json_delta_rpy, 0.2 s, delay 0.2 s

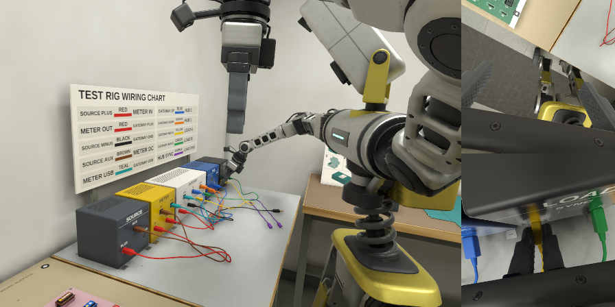R 419 -642 54, 47 -13 -87, -28 -96 0, 11. L 344 241 423, 0 0 -100, 0 -100 0, 110. Base. Camera 329 635 453, 5 -98 -20, -100 -7 6

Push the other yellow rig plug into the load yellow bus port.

{"right": {"position": {"x": -0.4, "y": 0.2, "z": 0.2}, "rotation": {"roll": 0.1, "pitch": 0.2, "yaw": -0.2}, "grip": 0.24}}
